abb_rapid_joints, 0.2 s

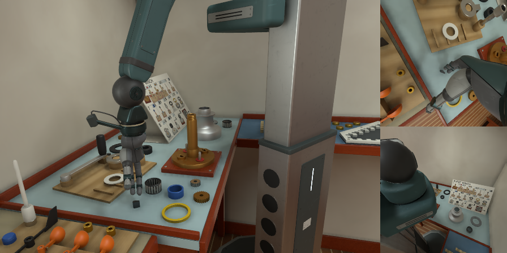R joints -94 86 70 24 124, 0 550 77, -52 30 -80, 69 -40 -60, 96, tips 15 -12 123, 21 106 124, 4 106 125. Torso joints 948. Base. Camera -552 747 408, 79 -54 -30, -58 -82 -4
MoveAbsJ [-94.2,85.7,69.9,24.4,123.9], vmax, fine, tool0;
g_MoveTo 96.0;
Set_thumb [14.8,-12.2,123.0];
Set_index [21.1,106.3,124.0];
Set_middle [4.0,106.2,125.4];
Set_torso [948.2];
Set_base [0.0,0.0,0.0];

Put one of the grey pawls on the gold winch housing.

g_MoveTo 92.9;
Set_thumb [15.6,-12.3,123.4];
Set_index [18.1,106.3,124.0];
Set_middle [4.0,79.2,120.4];
Set_base [-0.3,0.0,0.0];
